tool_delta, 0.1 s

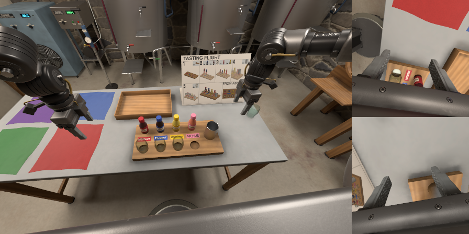R 313 457 445, 0 100 0, 12 0 -99, 78. L -344 407 285, 0 100 0, -12 0 99, 76. Base. Camera 619, 0 77 63, 100 0 0

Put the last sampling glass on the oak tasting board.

R548482503500501500500 L500500500500500500500
